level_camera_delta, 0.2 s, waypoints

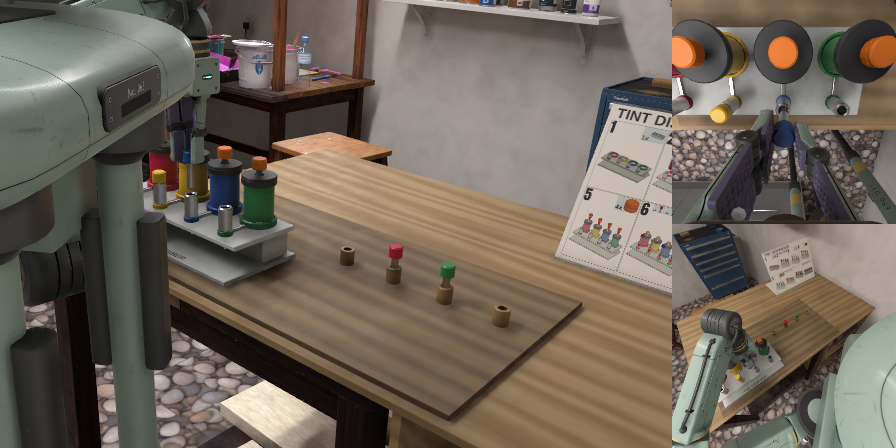R -211 307 1072, 0 100 0, 76 0 -64, 20. Base. Camera 498, 2 36 93, 100 -6 0

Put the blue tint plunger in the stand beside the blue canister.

R500505501500500500490 B500500500
